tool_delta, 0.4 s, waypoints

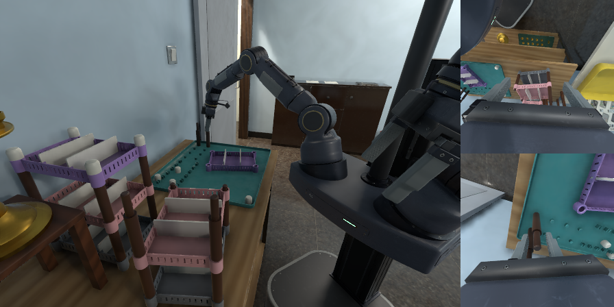R -127 394 1139, -20 98 -3, 12 0 -99, 36. L 236 169 291, -39 91 12, -29 0 -96, 110. Base. Camera 1273, 0 43 90, 100 0 0

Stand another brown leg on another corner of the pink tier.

R501500502500500500464 L500500500 B500500500
